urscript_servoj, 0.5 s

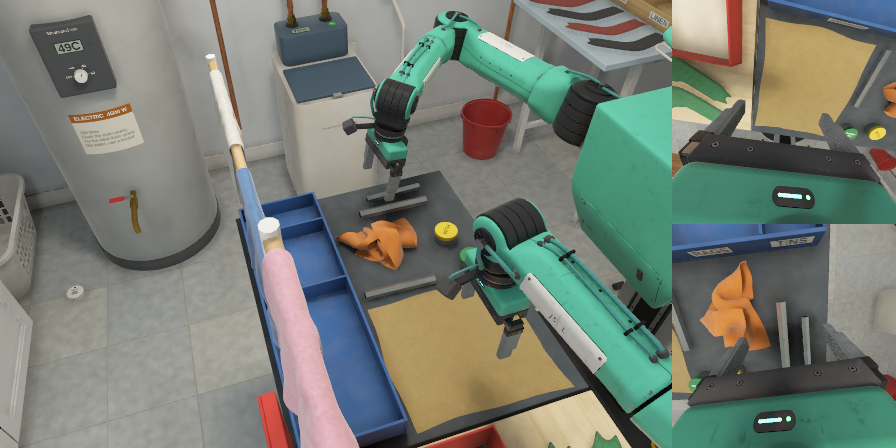R joints 101 74 -93 123 89 -88 44, 497 -363 106, 18 0 -98, 8 -100 1, 110. L joints 105 35 -85 112 107 -98 79, 489 108 190, 0 0 -100, 0 -100 0, 110. Torso joints 494. Base. Camera 831 517 923, -17 -68 -71, -95 29 -5
servoj([1.7673, 1.2855, -1.6204, 2.1381, 1.5566, -1.5374, 0.7752]) # right
rq_move(0) # right
servoj([1.8386, 0.6144, -1.4870, 1.9612, 1.8643, -1.7050, 1.3755]) # left
rq_move(0) # left
set_torso([0.494])
set_base([0.000, 0.000, 0.0000])

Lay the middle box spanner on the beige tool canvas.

servoj([1.8160, 1.2644, -1.6408, 2.1248, 1.7173, -1.6744, 0.8804]) # right
servoj([1.8408, 0.6143, -1.4851, 1.9596, 1.8675, -1.7069, 1.3751]) # left
set_torso([0.491])
set_base([0.000, 0.000, 0.0005])
